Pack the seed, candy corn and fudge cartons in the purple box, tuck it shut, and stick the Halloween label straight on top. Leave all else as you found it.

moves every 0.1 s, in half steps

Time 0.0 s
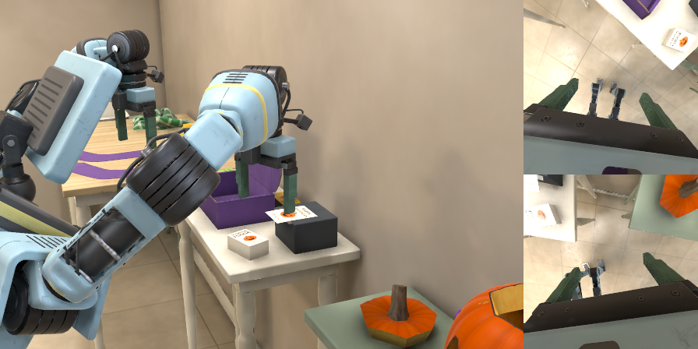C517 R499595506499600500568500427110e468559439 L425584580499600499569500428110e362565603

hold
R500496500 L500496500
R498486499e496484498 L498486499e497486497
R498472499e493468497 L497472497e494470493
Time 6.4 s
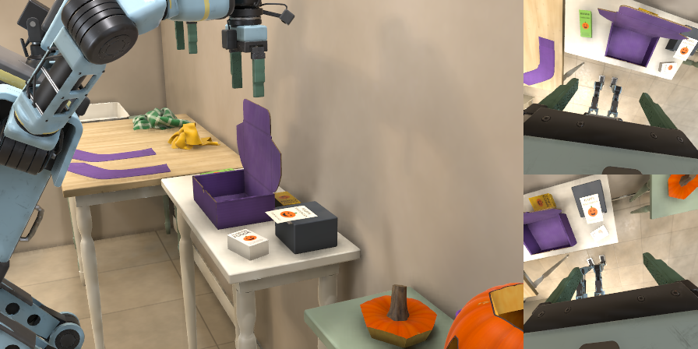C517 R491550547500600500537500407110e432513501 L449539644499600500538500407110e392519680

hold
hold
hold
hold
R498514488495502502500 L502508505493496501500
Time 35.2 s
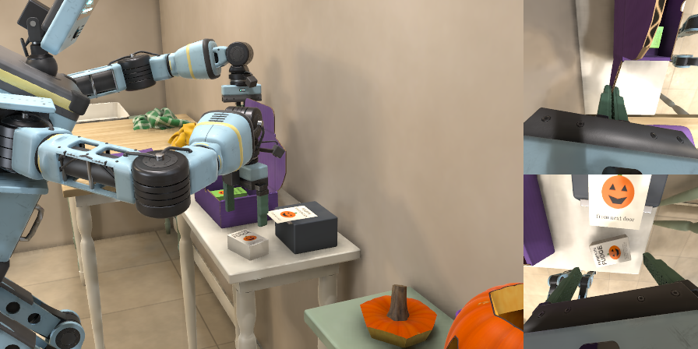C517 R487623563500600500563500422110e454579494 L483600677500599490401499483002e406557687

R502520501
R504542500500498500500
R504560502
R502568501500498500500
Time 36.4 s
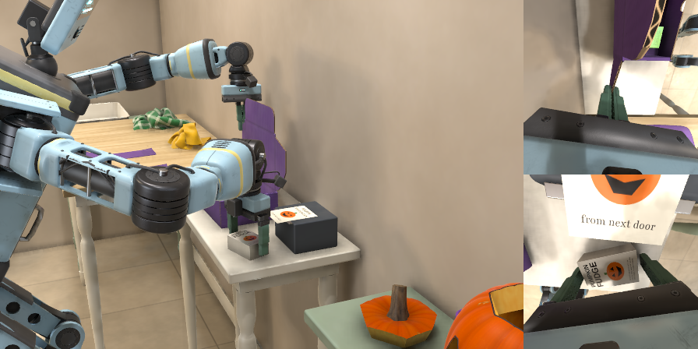C517 R488641563500600500564500423091e453586494 L483600677500599490402499483002e406557687

hold
hold
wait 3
R499482502
R499458502e503478497
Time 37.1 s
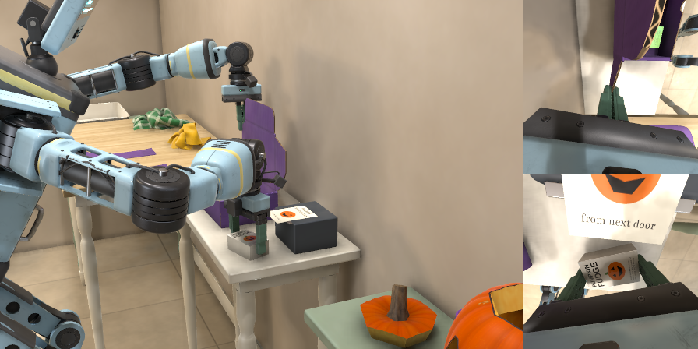C517 R487640563500600500564500423084e453586494 L483600677500599490402498483002e406557687

R502426501
R500408504500496500500
R495414528500484500500
R489432556500468500500
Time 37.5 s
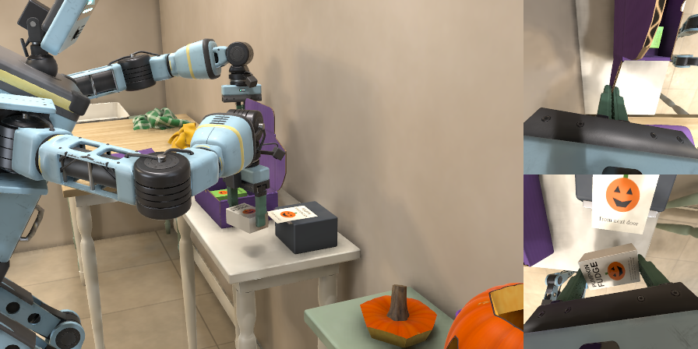C517 R487623566500600500568500427084e455579495 L483600677500599490402499483002e407557687

R485464581500456500500
R483488593500448500500e528490573
R481502596500446500500
R483500597501446498500
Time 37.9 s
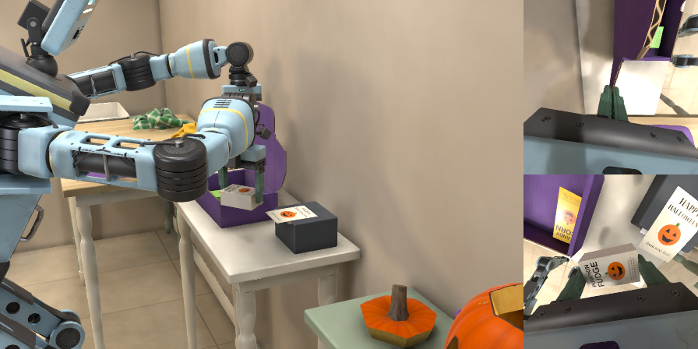C517 R484618584500600500590500456084e461577511 L483600677500599490402498483002e407557687

R481502596500444500500
R481502596500444500500
R482502599501446498500
R482502599503446499500
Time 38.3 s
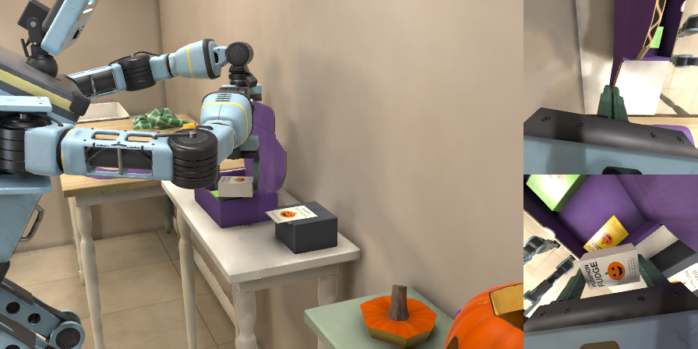C517 R480619602500600499600500490084e464577530 L483600677500599490402498483002e407557687

R482500594502446501500e496490585
R482500588501448498500e493486584
R487500573501458498500
R491502553501472498500
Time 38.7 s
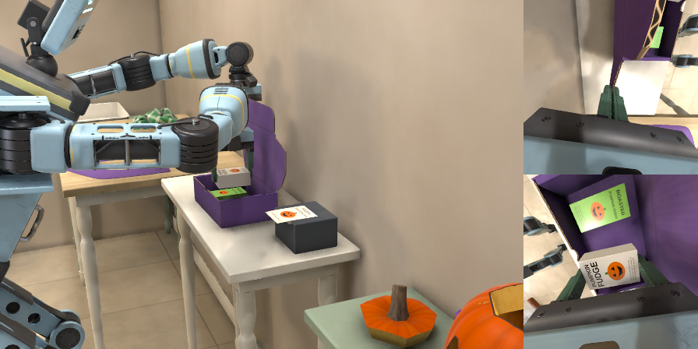C517 R476619624500600500595500532084e462576548 L482600677500599490402499483002e407557687

R495500526500486500500
hold
hold
hold
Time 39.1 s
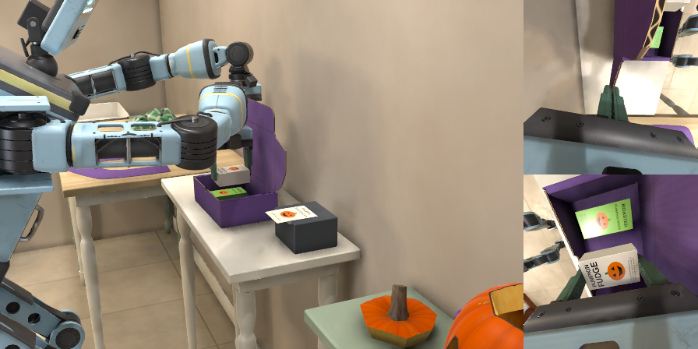C517 R475619627500600500593500538084e462575551 L483600677500599490402499483002e407557687

hold
R503514499
R504530500500498500500
R504548500
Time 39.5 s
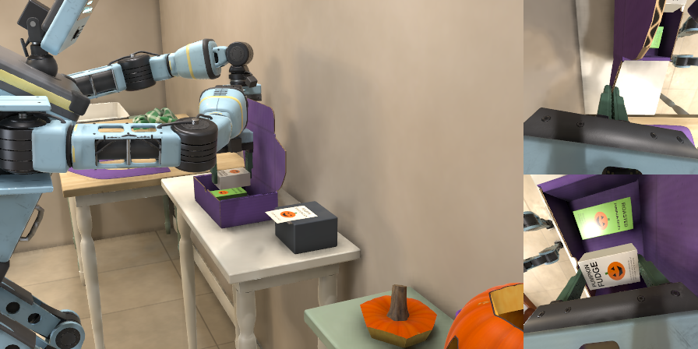C517 R476623627500600500592500538084e462577551 L482600677500599490402499483002e406557687

R504558500
R503564499
R500562500
R500548500
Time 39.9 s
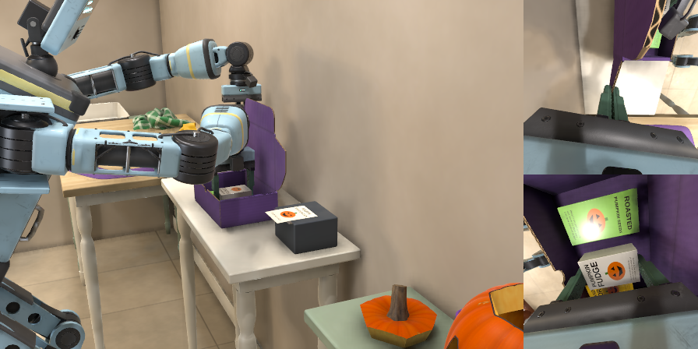C517 R476636627500600500592500539084e461584550 L483600677500599490402499483002e407557687

R500534500500500500511e499510497
R500520500
hold
hold
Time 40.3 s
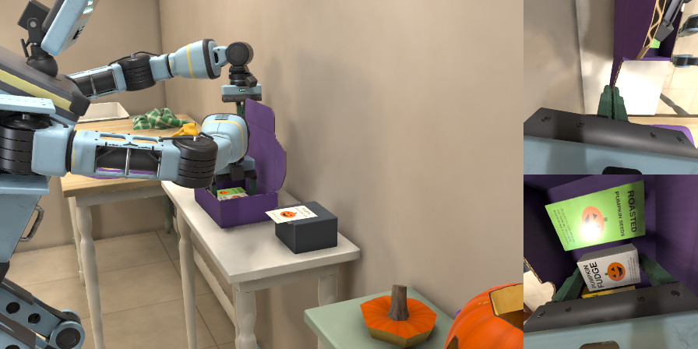C517 R476640627500600500592500539095e461586550 L483600677500599490402499483002e407557687

hold
hold
R500480500
R502456501
R502428501
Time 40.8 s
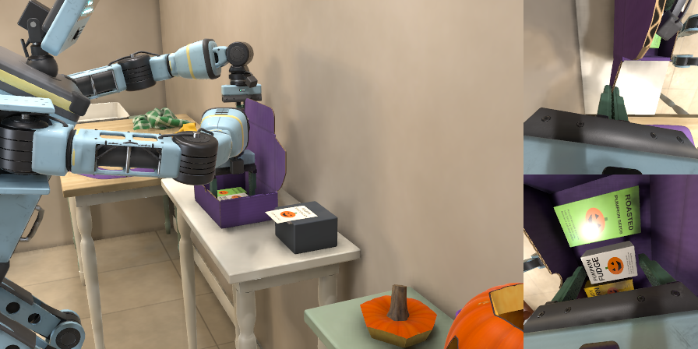C517 R476634627500600500592500539095e461584550 L483600677500599490402499483002e407557687

R499416502500504500503
R496424500500520500500
R492444499500540500503
R489470495500558500500e502484494
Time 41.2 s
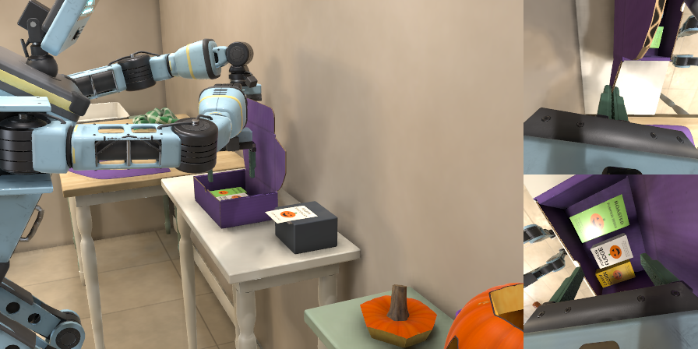C517 R475620626500600500598500519101e462577551 L483600677500599490402499483002e407557687

R487488495500570500503e501496492
R487498495499576502500e501502492
R487502495501578503500e501506492
R491508496501578503500
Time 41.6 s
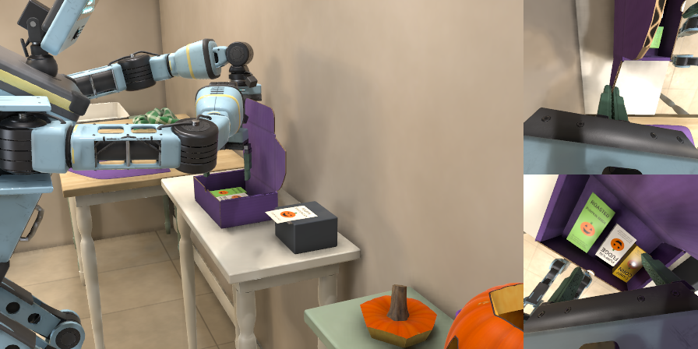C517 R472619625500600500593500464104e462577549 L483600677500599490402499483002e407557687

R496514498501578503504
R499522502501578503500
R501524503501576503500
R502534501503570503500
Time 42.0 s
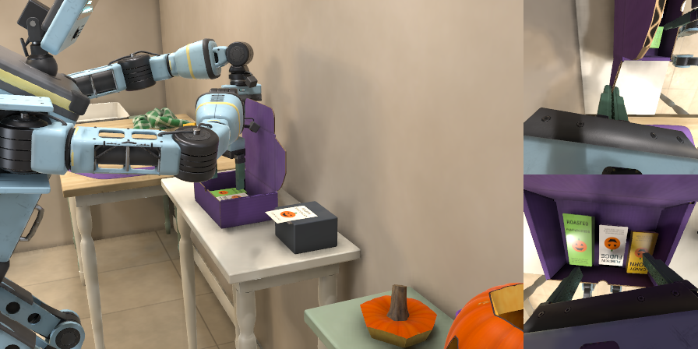C517 R472624625499600502559502419108e462581548 L482600677500599490402499483002e407557687

R504544502503562503500e499522493
R504552502502538501500
R504552502500514500500
R502544501
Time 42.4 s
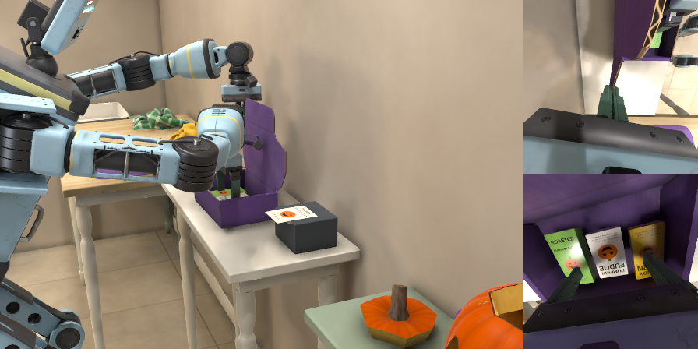C517 R473634625499600503538503408108e461586547 L482600677500599490402499483002e407557687

R502530501
R506516502
R511510505
R517508507
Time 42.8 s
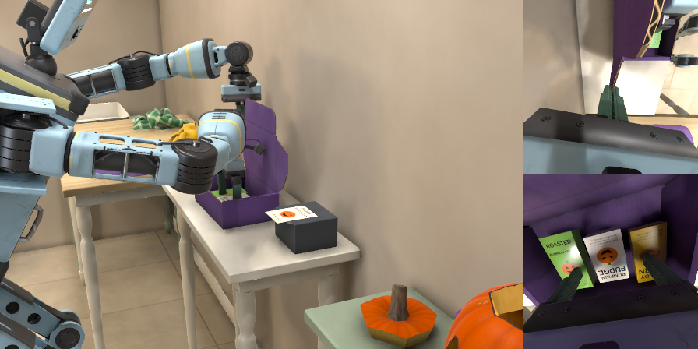C517 R474636626499600502539503408108e461587548 L482600677501600491402499482002e407557687

R518508508
R518508508
R515508506
R511508505
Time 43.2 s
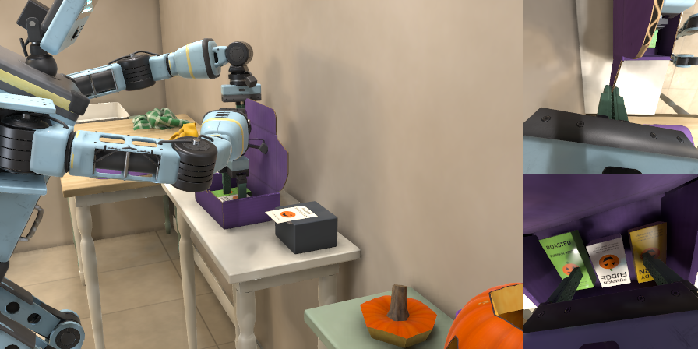C517 R477636627499600502538503408108e460587550 L482600677501600491402499483002e407557687

hold
hold
hold
R509508504
R517508507
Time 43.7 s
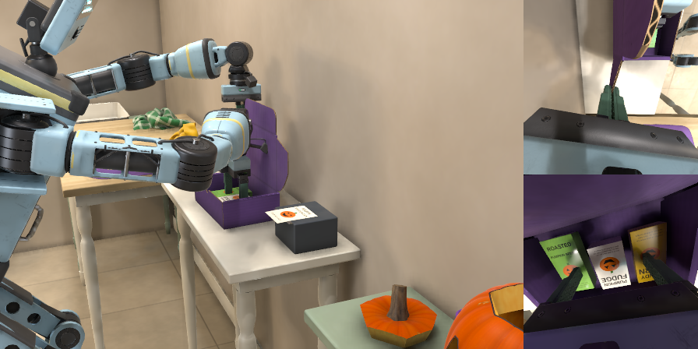C517 R478636628499600502538503408108e460587551 L482600677500600490402499483002e407557687

R518508508
R517504507
R507486503
R498462499
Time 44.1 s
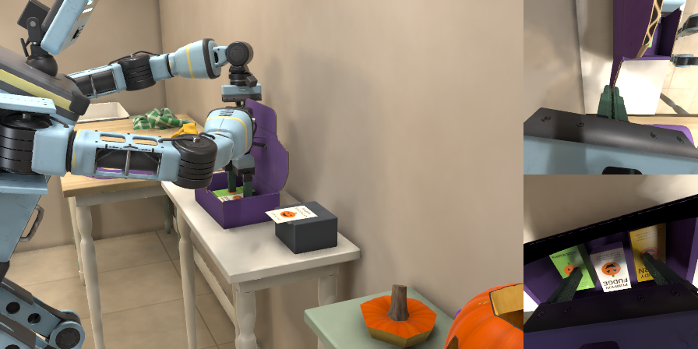C517 R480634628498600503538503408108e460586552 L483600677500600490402498483002e407557687

R489426495
R482404490500500500497e510452487
R494400478503496499500e512448477
R512406462503492499488e511452463
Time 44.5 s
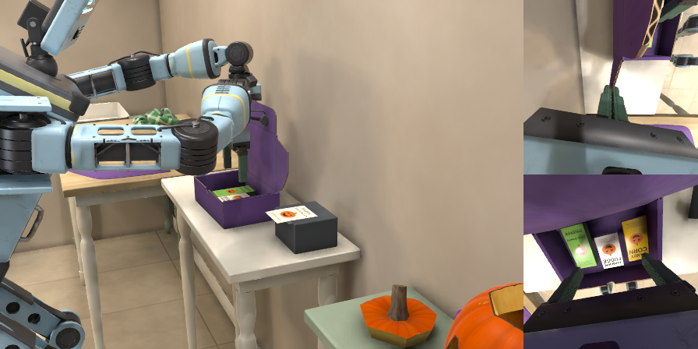C517 R478615625500600504540504409098e462577549 L482600677500600490402499483002e407557687

R533420442505486498500
R549434432508480497488
R555440426513472495500
R555440428517464492491
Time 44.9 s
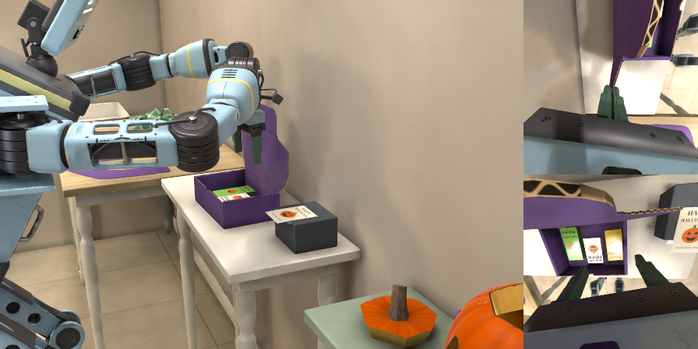C517 R488600610502599512556509417076e464571536 L482600677500600490402499483002e407557687

R551448437519456491500
R548458449520452489492
R543470460523450488500
R537478468523448488494 L500506500500500500518
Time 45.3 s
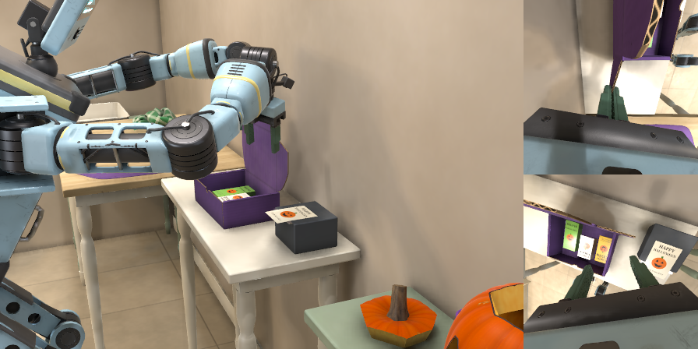C517 R498592599502596529582515444060e463570522 L482600677500600490402499483002e407557687

R534486475523448488500
R534490482523448488494e496506474 L502504501500502500536
R531496487524448489500
R531500489524448489494 L501496498
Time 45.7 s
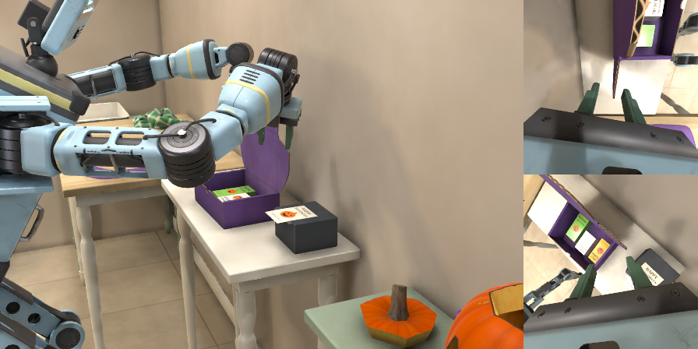C517 R505590596495589545597514483048e462572516 L483601677500600490401499483040e407557687

R530506491523448488500 L500484500
R530508495523448488495 L499466502498498499500
R532510496523448486500 L493450501495494496500
R531514498523450486497 L488442497492488492500e478468527
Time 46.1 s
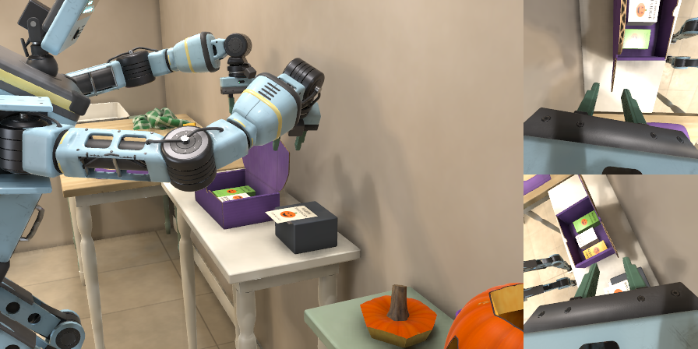C517 R511592594483581555597505522040e463575519 L482593677503599488402500480040e406554688

R528516501520454489500 L483452495489486491500
R523514501517462490500 L482466492487486490500
R515508500511478494500 L489484495490490493500
R504504500503492497500
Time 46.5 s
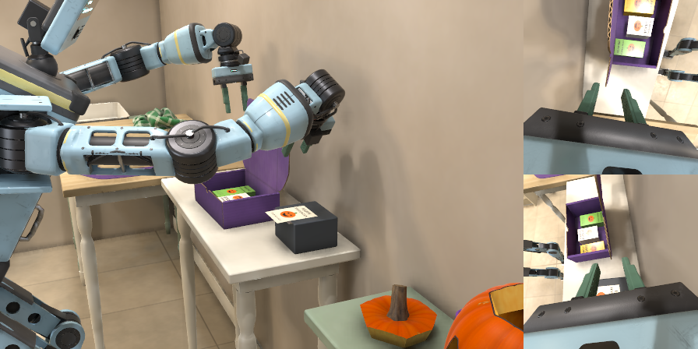C517 R515594594474576559590497544040e464574527 L479587676509598482404504472040e400551696

R501500498
hold
hold
hold
R495514507496508509500 L509516499496498509500
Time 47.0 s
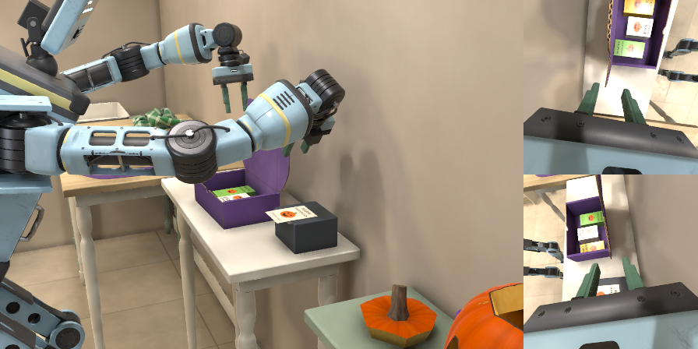C517 R515594594474577559590496544040e464574527 L479587676509598481404504472040e400551696

R487530514492516518495 L518532499493496517495
R483546525493514517500 L518552494494496515500
R482548532496508509496 L510560491496496509494
R483540530 L502554490
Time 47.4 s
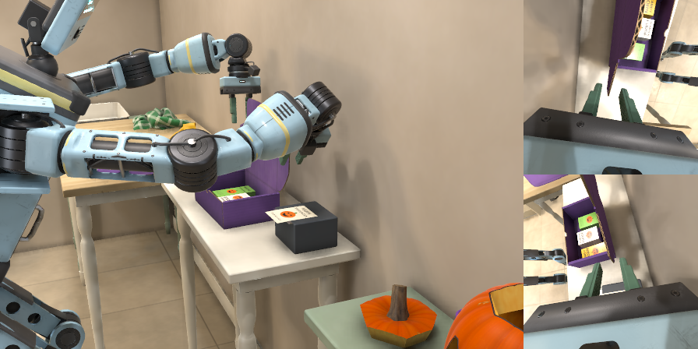C517 R512602599472576558593507536032e463579528 L482596675500597477405493469032e406556688

R488530523 L499540491
R493518512 L500522494
hold
hold
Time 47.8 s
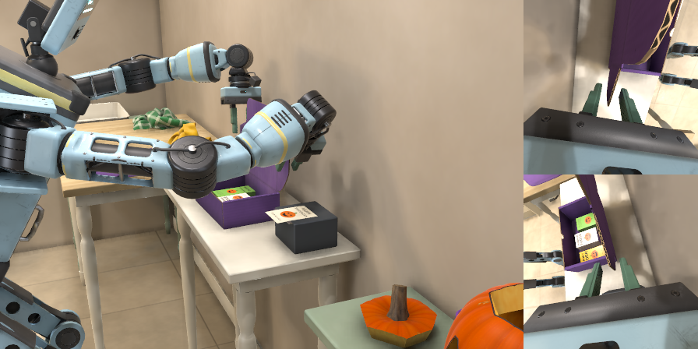C517 R510607602472576558593508536032e463582529 L482602674500597477405493469032e406559689

R500500500500500500468 L499500502500500500468
hold
L500502500
hold
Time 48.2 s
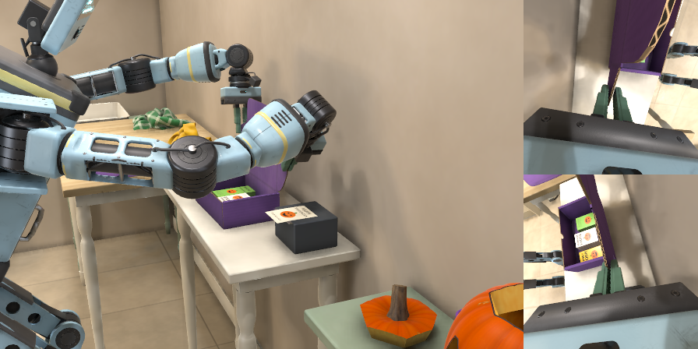C517 R511607602472576558593507536002e463582529 L482602674500597477405493469004e406559689

hold
hold
hold
hold
R498500499498504499500e500498489 L496500498499496502500
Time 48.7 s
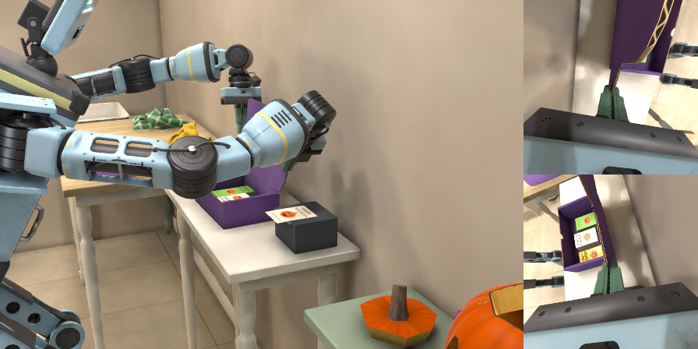C517 R510607602472576558593507535002e463582529 L482602674500597477405493468002e406559689

R496500500498510499500e498502475 L494500498501490503500
R492500499498520499500 L491500496502480501500
R488500497497528501500 L490500493502470501500e484494528
R484500497496536500500 L487500490503462503500e478488527
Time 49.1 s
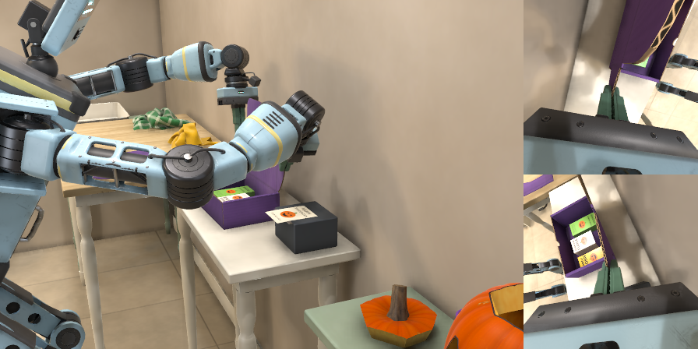C517 R509606602483577561598507519002e462585521 L480602673504598479413493452002e403559694

R481500499496542500500 L485498489503454503500e480494526
R478500500496544500500 L484498487503452503500e480494526
R478500501496544500500 L487498486504450502500
R480500502496544500500 L487498484504450502500
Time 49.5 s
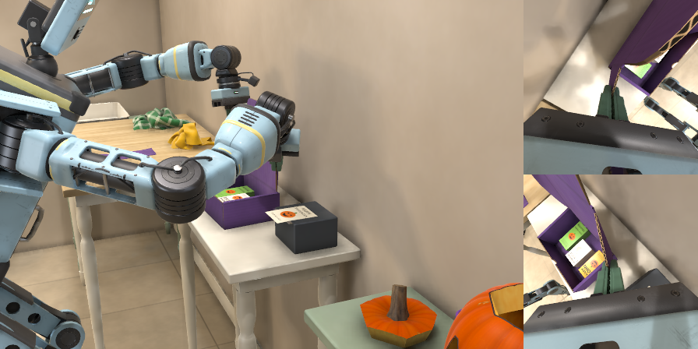C517 R504606602505579562599505485002e459587509 L477602670510598484435494424002e399558700

R481500505496544500500 L490498483503450503500
R481500505496546500500 L492498483503450503500
R480500507496546500500 L493498482504450502500
R480502507499544497500 L492500479505450498500e492482503
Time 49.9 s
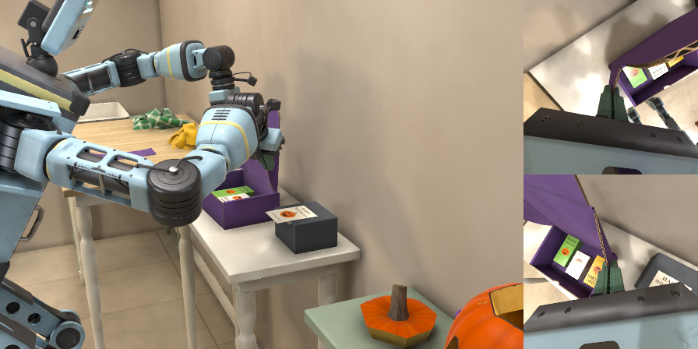C517 R500606603526579555588503453002e457587505 L475601667514599490467495406002e397556701

R477506508500544494500 L489502476505450493500e491480505
R477508508501546492500 L489504476507450490500e491484505
R476510510504546491500 L489504476505450487500e495486502
R476510510505544489500 L489506476504450484500e495488502
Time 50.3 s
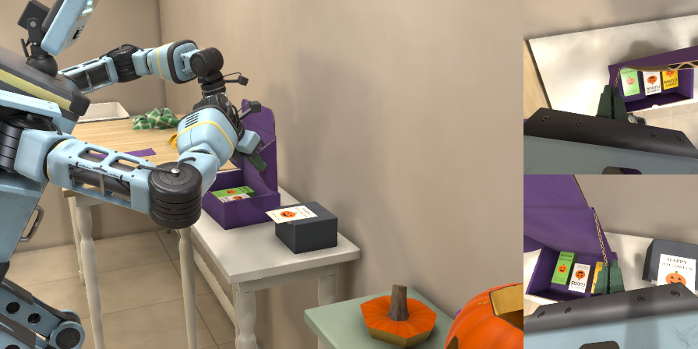C517 R496607605551574545567499426002e457588506 L472602662524597502504501400002e395552702

R476512510507544488500 L489508474505450483500e500486496
R476516510510546487500 L489510474503450477500e500486496
R476518510514544482500 L488514473503452473500
R477520508517536481500 L484516476504460469500
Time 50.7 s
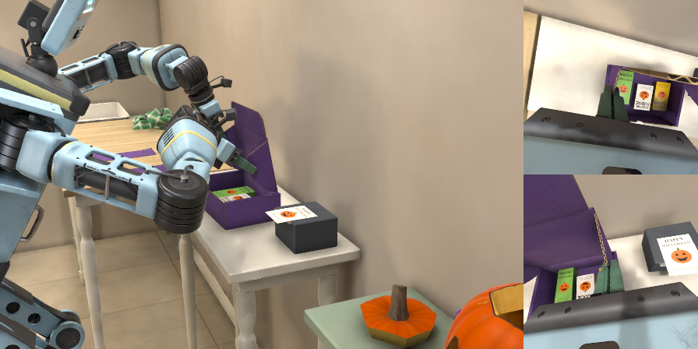C517 R490609607573561531539500408002e458594513 L469605656537591516539500408002e395550702

R479522504516528477500 L483520480505470467500
R481526499516516472500 L480524485509482465500
R483528493515504469500e483530484 L479528489513494464500
R485530489511496468500 L477530492515502465500
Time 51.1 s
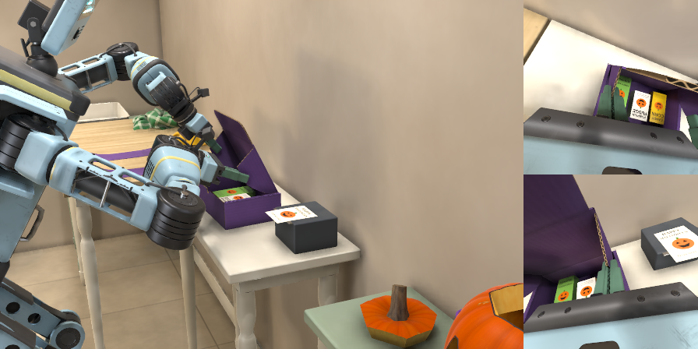C517 R486614606588537531532505405002e455603514 L465610653557577528547496412002e395550702

R487530490510494467500 L476530494516506468500
R491526490506492470500 L480528496516508472500e504512500
R495522491502492475500 L486524498516510478500
R499516493499494482500 L489518500513508486500
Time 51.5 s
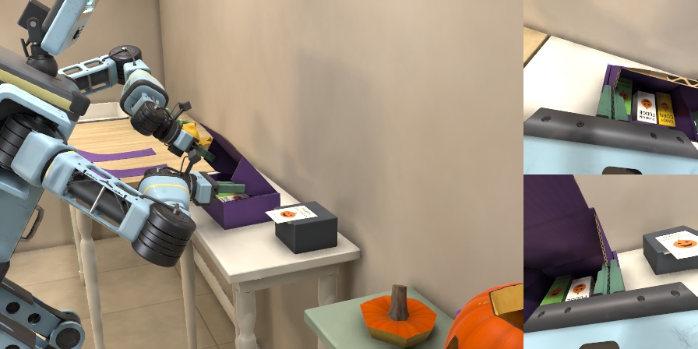C517 R484619604591515538539502408002e450608507 L461615652573560533541499409002e396553702

R499510497499496491500 L494512500507506490520
R501506498499498497500 L496506498
hold
hold
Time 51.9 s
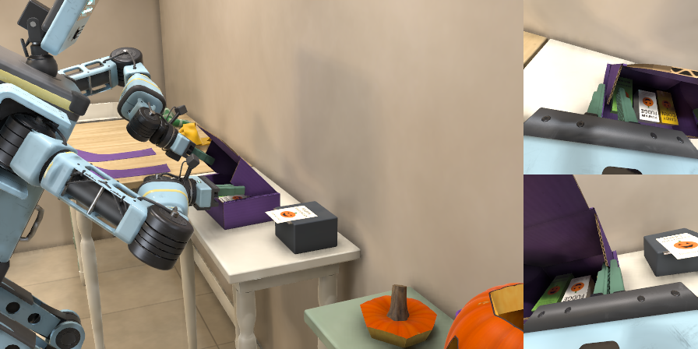C517 R484620604591512540540500408002e449609506 L461616652575557532540499408022e397555702

L500498500
L486490496
L470478489502500501500
L456468486e494474498
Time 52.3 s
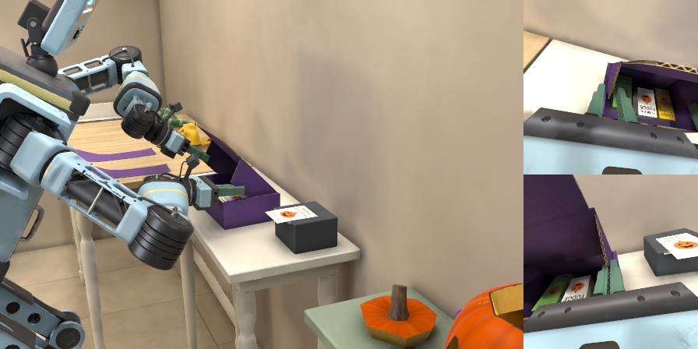C517 R484620604591512540540500408002e449609505 L456613651575557532539500408022e396554702

L450464490
L453470519503502503500
R500502500 L464476548506508507505
L484466548516522513500e435462546
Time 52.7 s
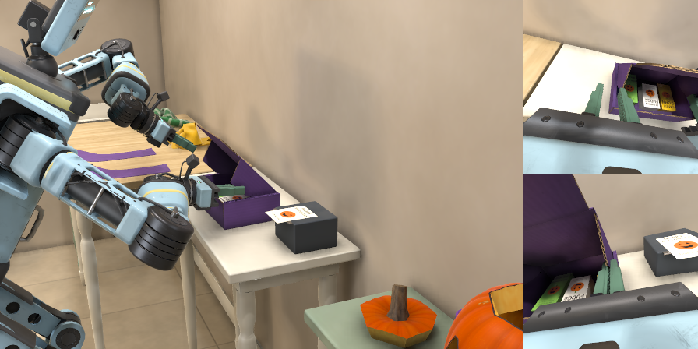C517 R484620604591512540540500408002e449609505 L447606656575559531535504406027e389548707

L502454531526534522504e437442530
L513448516530538526500e448440515
L518446510530540528504
L519446506528540527500e468474508
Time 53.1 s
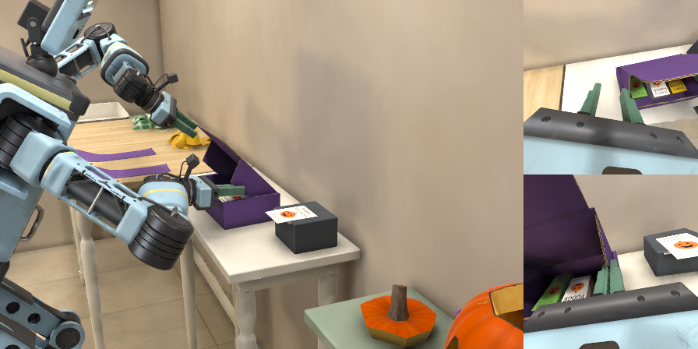C517 R484620604591512540540500408002e449609506 L450595659571567523504528404035e378537712

L519450501528540525504e482492507
L521456496530540526500e496492498
L524458490530540526506e511496489
L526466480530540526500e524492480
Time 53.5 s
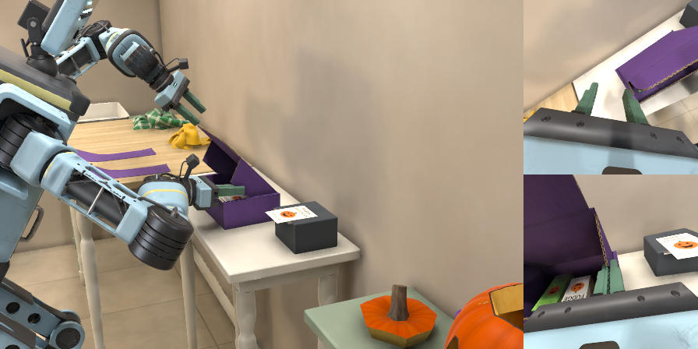C517 R484620604591512540540500408002e449609506 L455585658564575518470545416045e376535712

L529476473530542528505
L534484460530542526500
L539490449530540526507
L543498440530540526500
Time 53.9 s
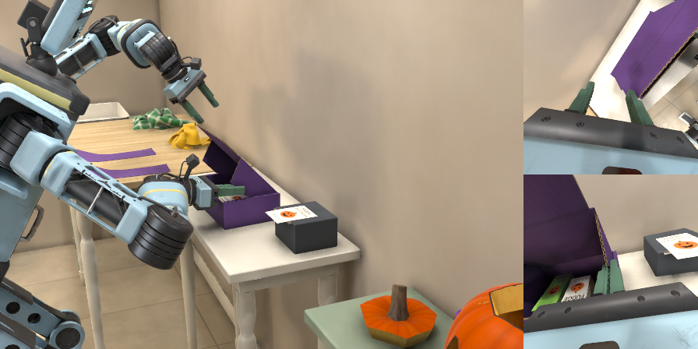C517 R484620604591512540540500408002e449609506 L462582649553583517438552441057e385531702

L544504436528538525503
L537504444522532520500
L526502459518524514500e532492446
L513500479510512507500
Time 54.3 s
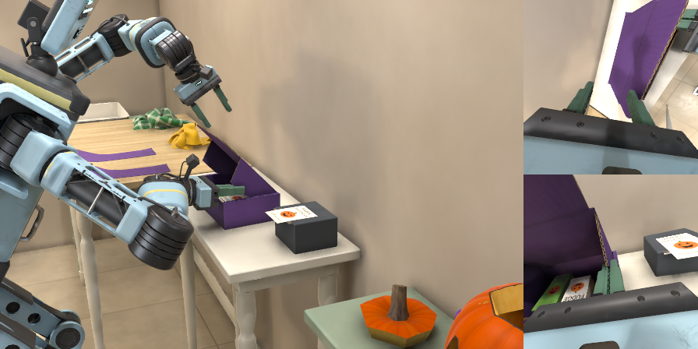C517 R484620604591512540540500408002e449609506 L469583638546587520421550465060e396530688

L505500493504504502500
hold
hold
hold
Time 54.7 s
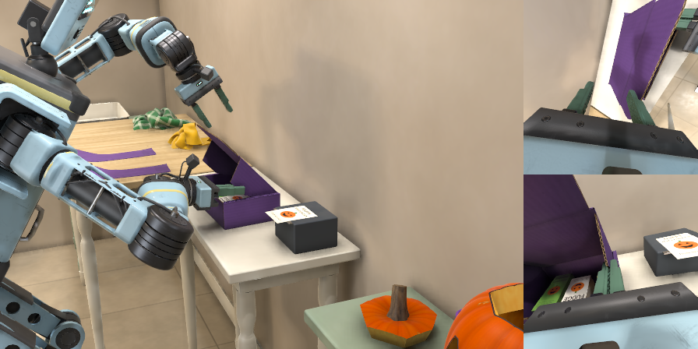C517 R484620604591512540540500408002e449609506 L469583638546587520420550466060e396530687

L494508498
L488516493
L481524490
L474530489
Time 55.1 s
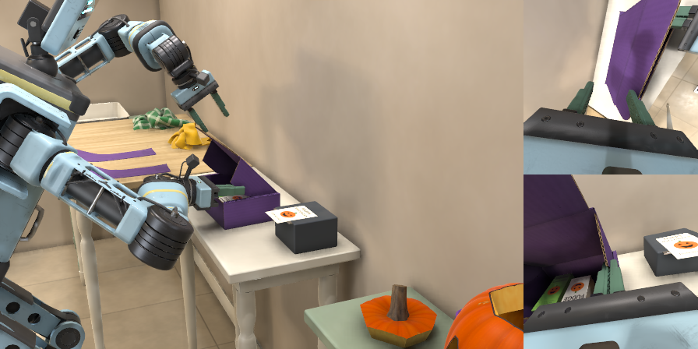C517 R484620604591511540540500408002e449609506 L466586636546586520421550466059e397530687

L474540489
L480548491
L489554495
L498556499
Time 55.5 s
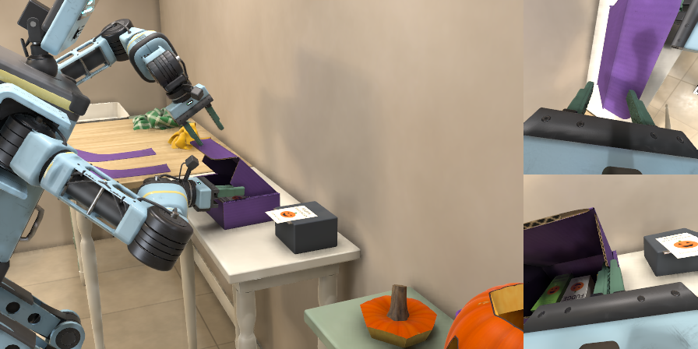C517 R484620604591511540540500408002e449609505 L463596635546586520421551465059e398534688

L509554504e513524499
L517548507500500500495e512520497
L520538509502500496500
L524530510504500491487
